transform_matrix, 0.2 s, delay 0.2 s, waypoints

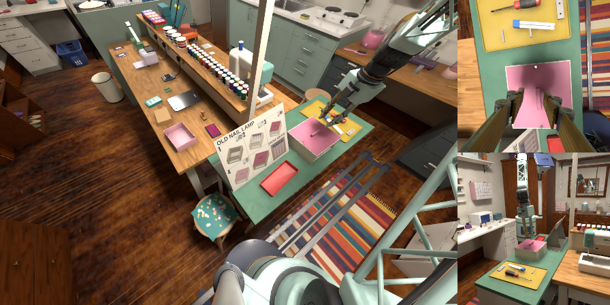R 803 89 997, 5 12 -99, -62 -77 -13, 48. Base. Camera 40 246 1565, 48 27 -83, 50 -87 0
matrix: 0.783 -0.620 0.048 0.803 -0.621 -0.774 0.122 0.089 -0.038 -0.125 -0.991 0.997; gripper: 0.048
base: 0.000 0.000 0.000

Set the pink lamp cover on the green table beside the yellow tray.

matrix: 0.897 -0.443 -0.001 0.775 -0.443 -0.897 0.010 0.102 -0.005 -0.008 -1.000 0.970
